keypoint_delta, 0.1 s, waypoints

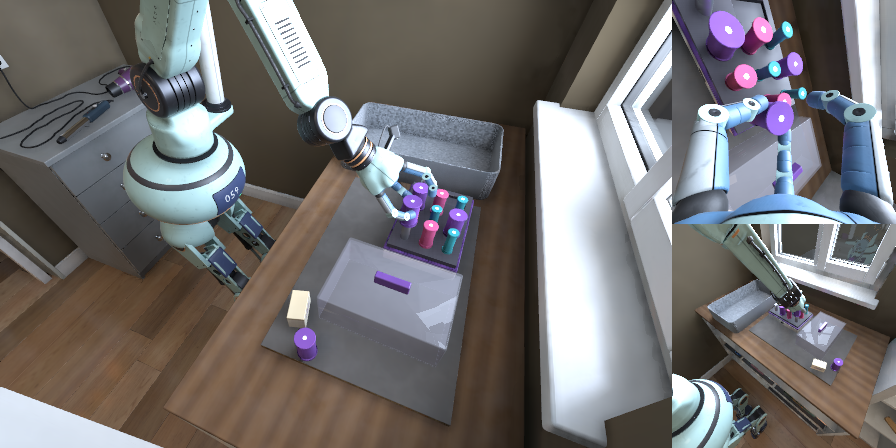R 156 457 481, 72 70 -4, 28 -34 -90, 48, tips 0 -29 147, 33 19 147, -24 15 147. Base. Camera 638, -1 74 67, 100 1 0

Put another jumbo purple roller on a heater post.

R500510499505494488496505515t500507498i500500500m506491497 B500500500
